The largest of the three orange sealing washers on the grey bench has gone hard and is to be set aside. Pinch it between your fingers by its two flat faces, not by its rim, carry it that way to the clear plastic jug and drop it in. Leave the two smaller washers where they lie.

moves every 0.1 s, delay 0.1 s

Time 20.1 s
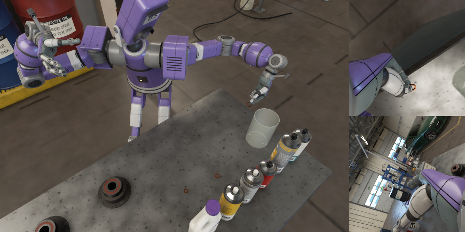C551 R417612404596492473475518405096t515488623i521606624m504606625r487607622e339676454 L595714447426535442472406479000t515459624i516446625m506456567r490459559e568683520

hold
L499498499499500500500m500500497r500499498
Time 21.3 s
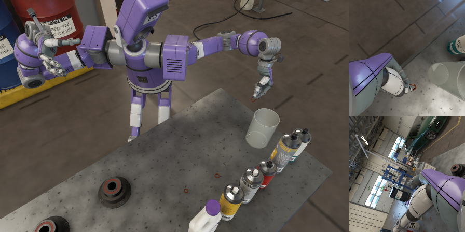C551 R417612404596492473475518405096t515488623i521606624m504606625r487607622e339676454 L593692436447564444431429484000t515459624i516447624m507455563r490457556e569675520

L499479480499501483500t503487495i502511496e508494488
L499480478499502483500
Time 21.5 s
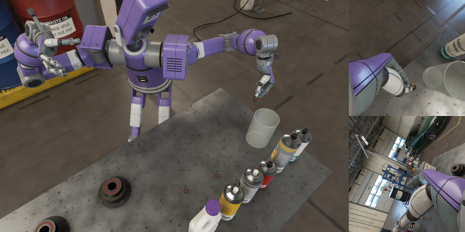C551 R417612404596492473475517405096t515488623i521606624m504606625r487607622e339675454 L593687432455569444423438486000t515459624i516447624m507455563r490457556e571675518

L498482477499502483500e509495485
L499484476498502482500e510500480
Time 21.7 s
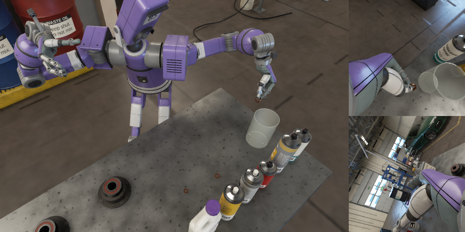C551 R417612404596492473475518405096t515488623i521606624m504606625r487607622e339676454 L593683427463574444415449488000t515459624i517446625m507455563r490457556e572673515

L500487475498502482500e510502479
L499490475499502483500e508496483
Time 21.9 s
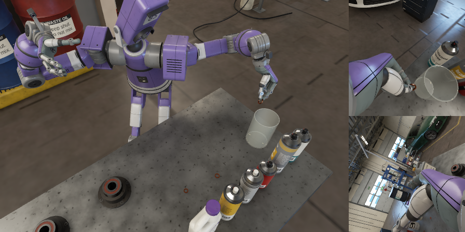C551 R417612404596492473475518405096t515488623i521606624m504606625r487607622e339676454 L593680422473578444409461489000t515459624i517446625m507455563r490457556e575673511

L499493475499502483500e508498481
L499495474499502483500e508502479
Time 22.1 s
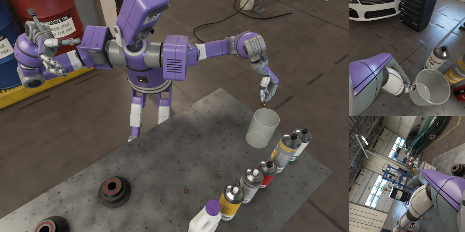C551 R417613404596492473475518405096t515488623i521606624m504606625r487607622e339676454 L593679416482581444404472491000t515459624i517446625m507455563r490457556e576672507

L499497473498502483500e507503479
L498501473499501483500e507504480
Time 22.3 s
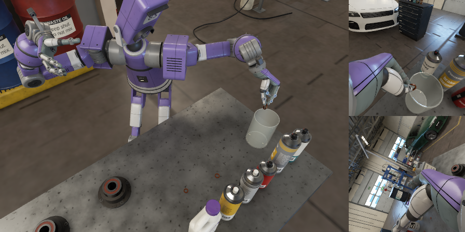C551 R417612404596492473475518405096t515488623i521606624m504606625r487607622e339675454 L594678411491582443402484493000t515459624i517446625m507455563r490457556e578673502

L498501476499501488500
L499503480499501494500
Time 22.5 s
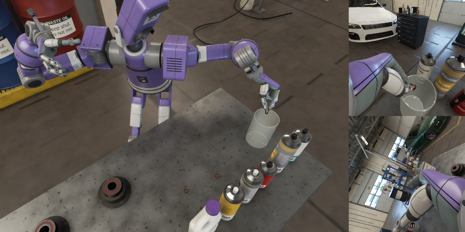C551 R417612404596492473475518405096t515488623i521606624m504606625r487607622e339676454 L594678405501582443400496494000t515459624i517446625m507455563r490457556e580673498

L500503489
L500501496
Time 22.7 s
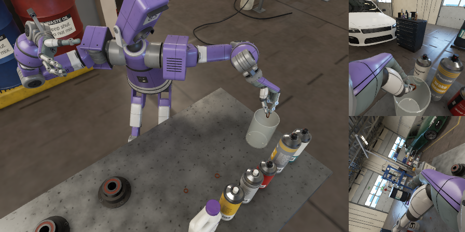C551 R417612404596492473475518405096t515488623i521606624m504606625r487607622e339676454 L593679401503582442400499494000t515459624i517446625m507455563r490457556e580673495

hold
hold
L501493493
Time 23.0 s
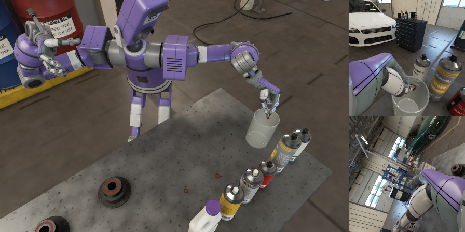C551 R417612404596492473475518405096t515488623i521606624m504606625r487607622e339676454 L593679401503581442400499494000t515459624i517446625m507455563r490457556e581673494

L502487483
L503489470
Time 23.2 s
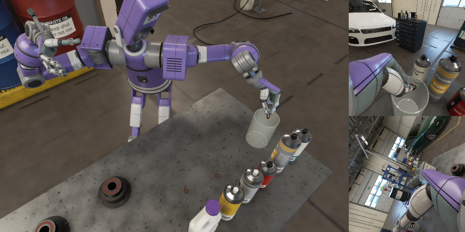C551 R417612404596492473475518405096t515488623i521606624m504606625r487607622e339676454 L594677400503581442400499494000t515459624i517446625m507455563r490457556e581672492

L504495461
L504501460
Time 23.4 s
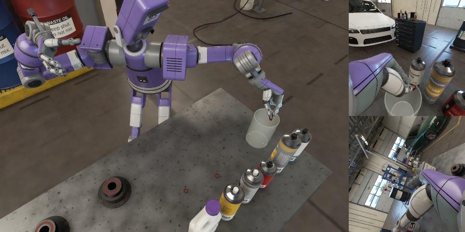C551 R417612404596492473475518405096t515488623i521606624m504606625r487607622e339676454 L594675394502581442400499494000t515459624i517446625m507455563r490457556e582671486

L504506463
L503511475500499499500
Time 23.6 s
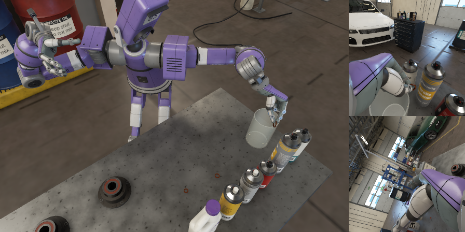C551 R417612404596492473475518405096t515488623i521606624m504606625r487607622e339676454 L595675385502582442400499495000t515459624i517446625m507455563r490457556e583669478

Re500501500 L501512484e500503489
L500508493
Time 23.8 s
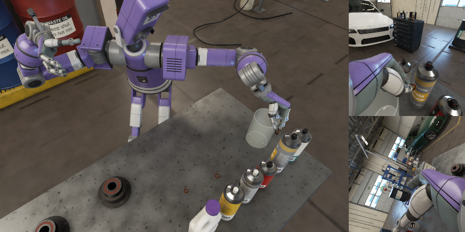C551 R417612404596492473475518405096t515488623i521606624m504606625r487607622e339676454 L596677379503582443400499494000t515459624i517446625m507455563r490457556e583668473

hold
hold
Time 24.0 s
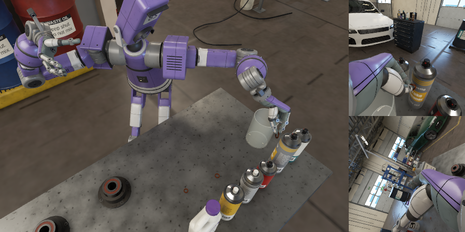C551 R417612404596492473475518405096t515488623i521606624m504606625r487607622e339676454 L596679377503582442400500494000t515459624i517446625m507455563r490457556e582669472

hold
L500492509
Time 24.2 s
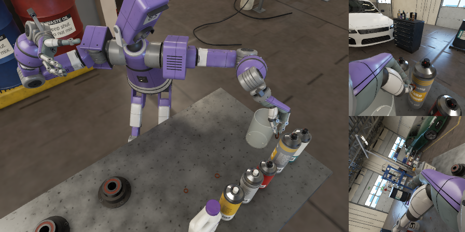C551 R417612404596492473475518405096t515488623i521606624m504606625r487607622e339676454 L596679377503582442400500494000t515459624i517446625m507455563r490457556e582669472

L499485518
L497486529
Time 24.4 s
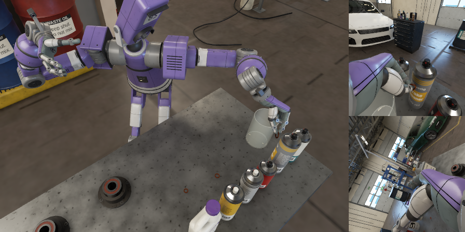C551 R417612404596492473475518405096t515488623i521606624m504606625r487607622e339676454 L596678378503582442400500494000t515459624i517446625m507455563r490457556e583669473

L496492535
L496500538
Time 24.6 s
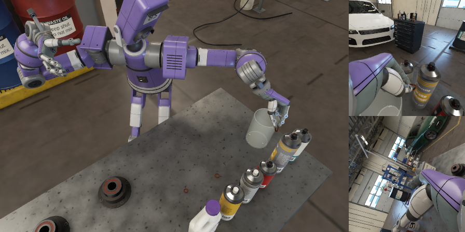C551 R417612404596492473475518405096t515488623i521606624m504606625r487607622e339676454 L595675384503582442400500494000t515459624i517446625m507455563r490457556e583671476

L496508536e497512535
L497512527
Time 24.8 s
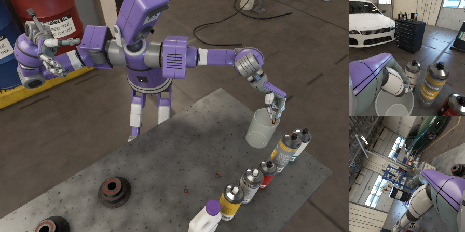C551 R417612404596492473475518405096t515488623i521606624m504606625r487607622e339676454 L594674392504581442400500494000t515459624i517446625m507455563r490457556e582673482

L498513518
L499509508
